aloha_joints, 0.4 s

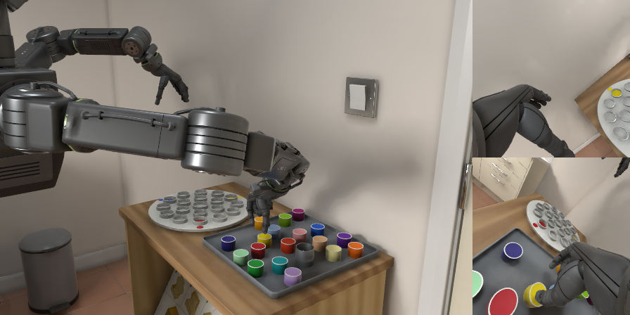R joints 85 54 -106 84 127 -52 -72, 523 -233 55, 0 0 -100, 11 99 0, 28, tips 13 11 105, 13 67 105, 5 37 62, -8 33 55, -18 33 50. L joints 128 54 -115 111 82 -68 59, 535 216 304, 0 0 -100, -100 0 0, 81, tips 13 10 103, 18 -89 104, 3 -90 105, -11 -90 102, -24 -88 86. Torso joints 738. Base. Camera -52 -960 481, 55 79 -27, 82 -58 -1
[2.243, 0.942, -2.005, 1.943, 1.427, -1.181, 1.027, 1.00, 0.013, 0.010, 0.103, 0.018, -0.089, 0.104, 0.003, -0.090, 0.105, -0.011, -0.090, 0.102, -0.024, -0.088, 0.086, 1.487, 0.945, -1.851, 1.462, 2.216, -0.911, -1.264, 0.34, 0.013, 0.011, 0.105, 0.013, 0.067, 0.105, 0.005, 0.037, 0.062, -0.008, 0.033, 0.055, -0.018, 0.033, 0.050, 0.738, 0.000, 0.000, 0.000]

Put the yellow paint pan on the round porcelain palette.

[2.242, 0.941, -2.005, 1.943, 1.427, -1.182, 1.027, 1.00, 0.013, 0.010, 0.103, 0.018, -0.089, 0.104, 0.003, -0.090, 0.105, -0.011, -0.090, 0.102, -0.024, -0.088, 0.086, 1.470, 0.973, -1.840, 1.436, 2.220, -0.904, -1.262, 0.34, 0.013, 0.011, 0.105, 0.013, 0.066, 0.105, 0.005, 0.037, 0.062, -0.008, 0.033, 0.056, -0.018, 0.033, 0.050, 0.738, 0.000, 0.000, 0.000]
